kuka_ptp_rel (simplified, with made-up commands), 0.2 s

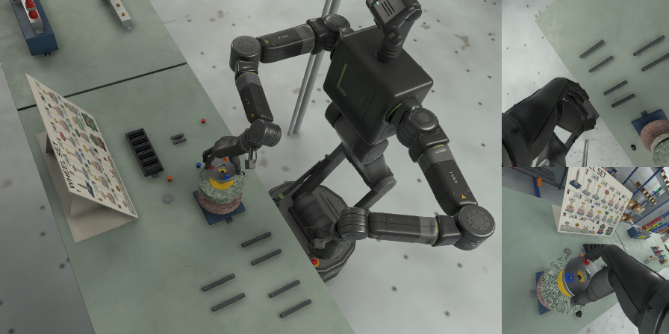R joints 90 6 -91 83 56 -104 114, 524 -2 1067, 2 2 -100, 75 -66 0, 85, tips 14 -3 125, 24 98 126, 6 97 125, -10 43 56, -22 42 51. L joints 88 78 -91 111 96 -78 125, 393 319 1048, 8 -75 -66, 1 -66 75, 40, tips 15 -19 124, 21 -74 125, 4 -75 125, -12 -75 122, -28 -77 109. Torso joints 392. Base. Camera 965 696 2294, -35 -45 -82, -87 48 11

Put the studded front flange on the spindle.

R: PTP_REL {A1 -0.43, A2 -0.82, A3 -0.68, A4 -1.06, A5 -0.48, A6 -0.43, A7 0.41}
R: GRIP(70.4)
L: GRIP(40.0)
